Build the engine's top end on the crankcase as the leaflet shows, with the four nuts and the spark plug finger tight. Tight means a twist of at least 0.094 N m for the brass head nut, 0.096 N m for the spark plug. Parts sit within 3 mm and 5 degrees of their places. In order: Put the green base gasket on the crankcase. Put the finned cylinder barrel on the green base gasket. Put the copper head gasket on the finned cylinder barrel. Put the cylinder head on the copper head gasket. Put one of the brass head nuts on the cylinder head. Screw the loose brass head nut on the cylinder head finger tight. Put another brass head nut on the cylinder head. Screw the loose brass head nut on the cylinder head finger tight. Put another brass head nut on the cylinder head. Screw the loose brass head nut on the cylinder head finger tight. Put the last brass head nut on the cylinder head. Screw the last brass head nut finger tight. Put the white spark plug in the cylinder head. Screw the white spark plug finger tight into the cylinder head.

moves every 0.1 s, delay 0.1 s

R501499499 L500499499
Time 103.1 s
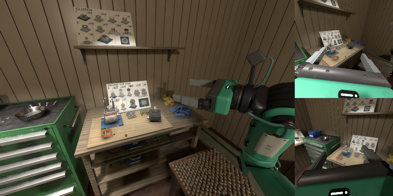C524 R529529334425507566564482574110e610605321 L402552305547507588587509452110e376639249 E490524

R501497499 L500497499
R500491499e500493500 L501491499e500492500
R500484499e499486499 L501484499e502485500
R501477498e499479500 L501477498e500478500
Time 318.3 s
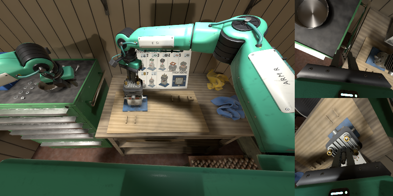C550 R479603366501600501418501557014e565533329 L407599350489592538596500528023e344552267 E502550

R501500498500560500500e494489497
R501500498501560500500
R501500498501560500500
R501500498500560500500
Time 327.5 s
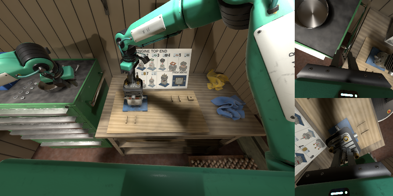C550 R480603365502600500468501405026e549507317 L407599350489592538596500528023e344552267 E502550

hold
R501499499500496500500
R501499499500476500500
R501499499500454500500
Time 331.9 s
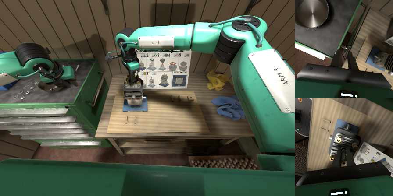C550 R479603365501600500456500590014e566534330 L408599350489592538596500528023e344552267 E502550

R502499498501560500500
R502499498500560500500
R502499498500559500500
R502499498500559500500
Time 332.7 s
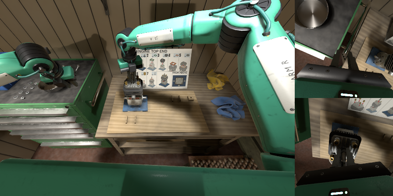C550 R480603366501600501596499529014e562524326 L408599350489592538596500528023e344552267 E502550

R501499497500559500500
R501499497500559500500
R501499497500559500500e487485493
R501499497500559500500
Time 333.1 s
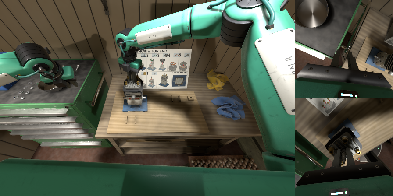C550 R480603366501600501584499445014e559518324 L408599350489592538596500528023e344552267 E502550

R500499497500560500500
R500499497500560500500
R500499498500559500500
R500499498500555500500
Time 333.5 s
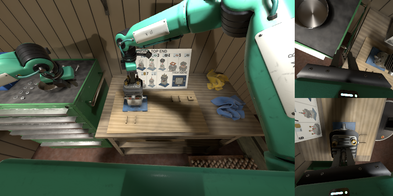C550 R480603366502600500512500401014e554511321 L407599350489592538596500528023e344552267 E502550

R500499498500535500500
R500499498500513500500
hold
hold
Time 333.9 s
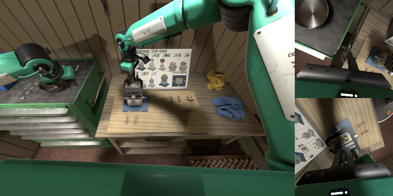C550 R480603366502600500470501405014e550508318 L407599350489592538596500528023e344552267 E502550

R500499498500500500511
hold
hold
hold
R502499499500496501500
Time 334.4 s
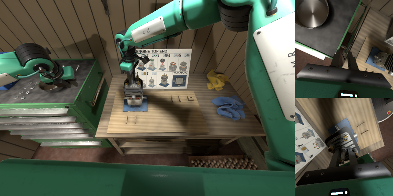C550 R480603365502600500469501405025e550508318 L408599350489592538596500528023e344552267 E502550

R502499499500475500500
R501499499500453500500
R501499499500443500500
R501499499500441500500
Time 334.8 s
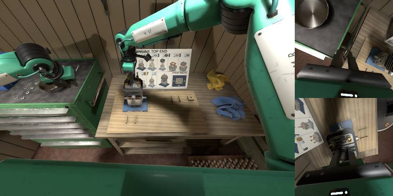C550 R480603365502600500504500400025e553510320 L408599350489592538596500528023e344552267 E502550

R501499499501440500500
R501499499500440500500e508517508
R501499499500441500500
R501499499500441500500
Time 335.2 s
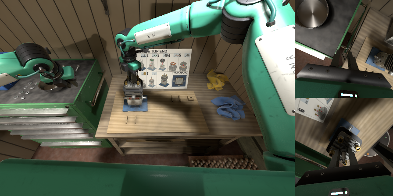C550 R480603365502600500579499438025e558517324 L408599350489592538596500528023e344552267 E502550

R501499499500440500500
R501499499500440500500
R501499498500441500500e504513505
R501499498500441500500
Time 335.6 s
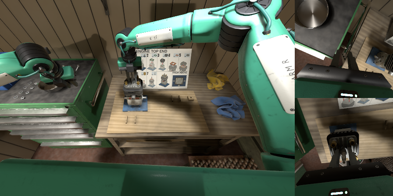C550 R480603366502600501598498521025e562523326 L408599350489592538596500528023e344552267 E502550

R501499499500440500500
R501499499500440500500
R501499499500441500500
R501500499500441500500e501512503
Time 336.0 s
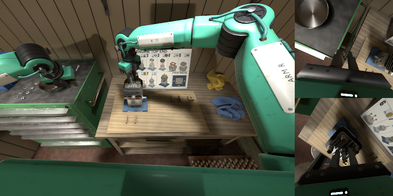C550 R480603366501600501547499588025e564529328 L408599350489592538596500528023e344552267 E502550

R501500499500440500500
R501499499500440500500
R501498498500440500500
R502499499500441500500
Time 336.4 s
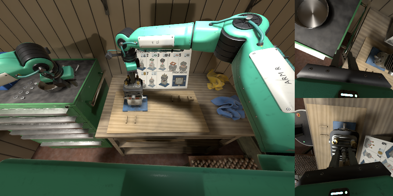C550 R479603365501600501463500593025e566533329 L408599350489592538596500528023e344552267 E502550

R501499499500441500500e499508502
R501499499500440500500
R501499498500440499500
R501500498500444499500
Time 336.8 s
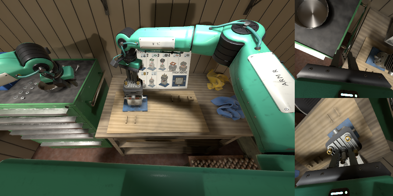C550 R479603366501600501405500531025e567537330 L408599350489592538596500528023e344552267 E502550

R500499499500465500500
R501499499500487500500
hold
R501499499500500500500
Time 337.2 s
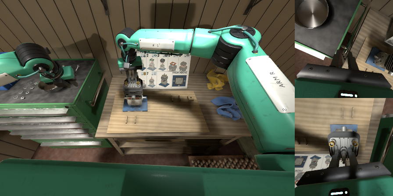C550 R479603365501600501402501478025e567539331 L408599350489592538596500528023e344552267 E502550

hold
R501499498500500500474
R501499498
hold
R501499499
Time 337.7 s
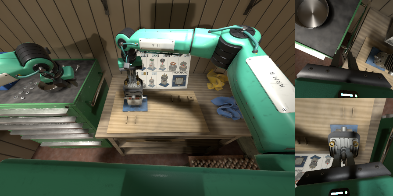C550 R479603365501600501402501478015e567539331 L408599350489592538596500528023e344552267 E502550

R501499499500504500500
R501499499500524500500
R501499499500546500500e496494499
R501499499501557500500
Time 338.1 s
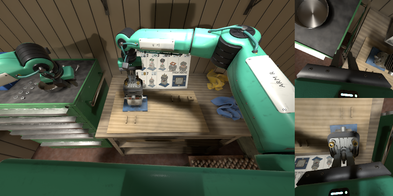C550 R479603365501600501400501492014e567539331 L408599350489592538596500528023e344552267 E502550

R501499499501559500500
R501499499500560501500
R501499499500560501500e496491498
R502499499500559500500
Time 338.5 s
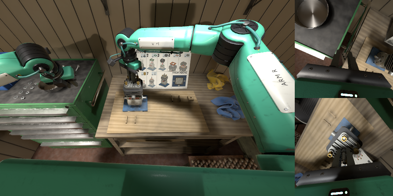C550 R479603365501600501428500570014e566536330 L408599350489592538596500528023e344552267 E502550

R502499499501559500500
R502499498501560500500
R502499498500560500500
R502499498500560500500e493489497
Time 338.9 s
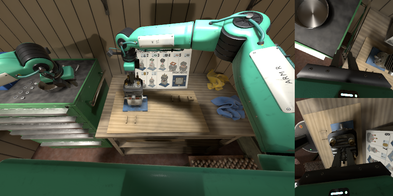C550 R480603366501600501507499600014e565531329 L408599350489592538596500528023e344552267 E502550

R502499498500559500500
R502499498500559500500
R501499498500559500500
R501499498500560500500
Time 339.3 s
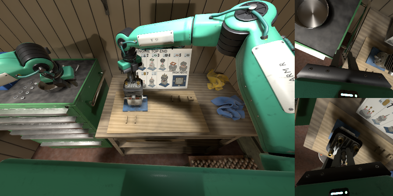C550 R480603366501600500581499559014e563526327 L408599350489592538596500528023e344552267 E502550

R501499498500560500500e490486495
R501499497500559500500
R501499497501559500500
R501499497500559500500
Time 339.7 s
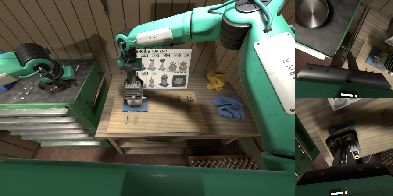C550 R480603366501600500597499476014e560520325 L408599350489592538596500528023e344552267 E502550

R501499498500560500500
R501499498500560500500
R500499498500559500500
R500499498500559500500e483486490
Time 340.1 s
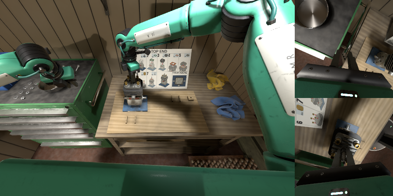C550 R480603366501600501544500410014e556514322 L408599350489592538596500528023e344552267 E502550

R500499498500555500500
R500499498500535500500
R500499498500514500500
hold
